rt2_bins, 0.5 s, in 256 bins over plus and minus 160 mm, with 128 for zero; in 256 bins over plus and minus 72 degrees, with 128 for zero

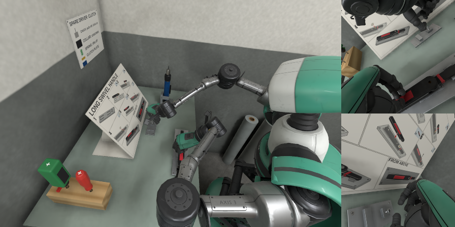R 665 -20 42, 6 -22 -97, 93 -34 14, 8, tips 17 30 106, 18 64 107, 6 43 75, -10 40 66, -22 39 60. L 442 77 46, 2 0 -100, -91 -41 -2, 2, tips 14 -38 124, 23 -56 125, 6 -56 125, -10 -40 66, -22 -39 59. Base. Camera 327 508 661, 30 -68 -67, -87 -48 9

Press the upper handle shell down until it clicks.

0 128 128 127 128 128 128 234 128 128 128 128 128 128 128 128 128 128 128 128 128 128 128 129 127 137 128 127 128 240 129 129 128 128 128 128 128 128 128 128 128 128 128 128 128 128 128 128
